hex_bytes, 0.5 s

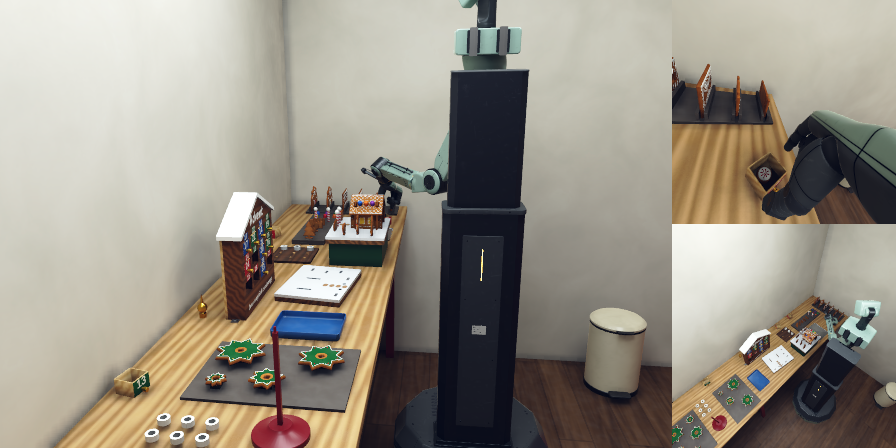R 212 677 2616, -18 97 18, 70 0 71, 51, tips 19 8 149, 19 104 150, 8 53 89, -14 48 80. Base. Camera 1611, -1 28 96, 100 2 0

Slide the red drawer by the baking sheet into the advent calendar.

75579477E6B7AB4B209B78018297FB8007EC80080080080980D8007FF800800800
